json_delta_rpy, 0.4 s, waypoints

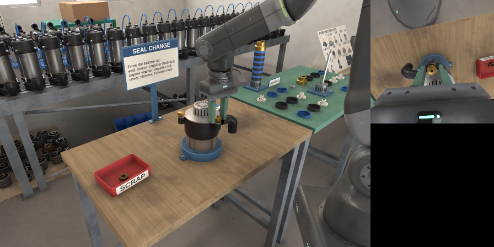R 409 -229 160, 0 0 -100, 73 68 0, 33. Camera 400 492 534, 13 -86 -49, -99 -15 -1

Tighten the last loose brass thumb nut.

{"arm": {"position": {"x": -0.3, "y": -0.4, "z": -0.1}, "rotation": {"roll": 0.0, "pitch": 0.0, "yaw": 0.1}, "grip": 0.04}}
